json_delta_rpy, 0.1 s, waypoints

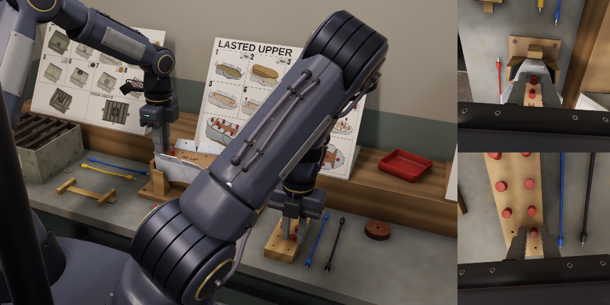R 440 -258 38, 0 0 -100, 1 -100 0, 22. L 528 122 134, 0 0 -100, 100 1 0, 22. Base. Camera -352 -447 689, 80 35 -49, 40 -91 1

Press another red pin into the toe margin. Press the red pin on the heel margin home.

{"right": {"position": {"x": 0.5, "y": -0.1, "z": 0.8}, "rotation": {"roll": 0.2, "pitch": -0.3, "yaw": -0.1}, "grip": 0.00}, "left": {"position": {"x": 0.2, "y": 0.0, "z": 0.0}, "rotation": {"roll": -0.1, "pitch": -0.1, "yaw": -0.5}, "grip": 0.00}, "base": {"forward": 0.6, "left": 0.2, "turn_left": 0.0}}
